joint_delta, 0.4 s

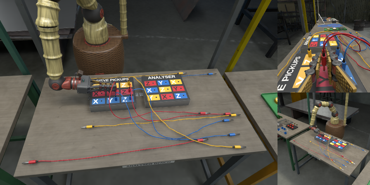R joints 21 29 39 95 68 86 15, 493 99 103, 1 99 -17, 100 -1 0, 13. Torso joints 187. Base. Camera 1169 145 809, -66 10 -75, 11 99 3

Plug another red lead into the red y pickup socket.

R499520506487501491489487 B500500500
